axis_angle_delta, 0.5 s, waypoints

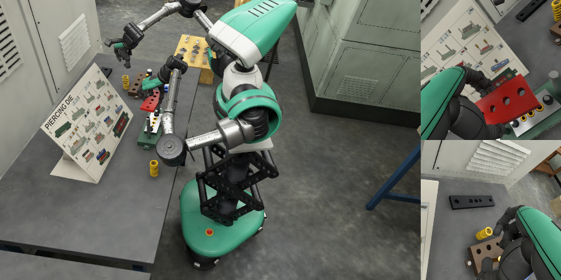R 502 -279 1093, -1 -1 -100, 50 -87 0, 23, tips 17 21 106, 17 73 107, 6 44 74, -10 40 66, -21 39 59. L 375 -78 1055, 0 0 -100, -94 35 0, 49, tips 13 -15 124, 23 -79 126, 6 -80 125, -10 -43 56, -22 -42 51. Base. Camera 368 946 1849, -18 -69 -70, -98 14 11

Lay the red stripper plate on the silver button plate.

right position: 0.0 0.0 0.0; thumb: 0.0 0.0 0.0; index: 0.0 -0.1 0.0; middle: 0.0 0.0 0.0; ring: 0.0 0.0 -0.1; little: 0.0 0.0 0.0
left position: -0.8 -2.4 -8.4; rotation: -0.09 0.04 1.00 4.4; gripper: 3.4; thumb: 0.4 -4.5 -1.6; index: -0.2 2.4 -0.5; middle: -0.1 2.4 -0.7; ring: 0.0 0.0 0.0; little: 0.0 0.0 0.0
base: 0.0 0.0 0.0
